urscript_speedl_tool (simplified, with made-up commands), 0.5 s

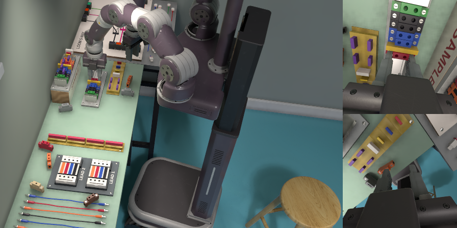R -40 1255 1555, 0 100 0, 59 0 81, 37. L -196 1312 1452, 0 100 0, -100 0 7, 29. Base. Camera 1378, 8 72 69, 99 -11 0

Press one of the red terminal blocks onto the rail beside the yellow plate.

right: speedl(in_tool([-0.001, 0.000, 0.000, 0.00, 0.00, 0.00]), a=5)
right: rq_move(154)
left: speedl(in_tool([0.001, 0.000, 0.033, 0.00, 0.00, 0.00]), a=5)
left: rq_move(255)
set_base([0.000, 0.000, 0.000])
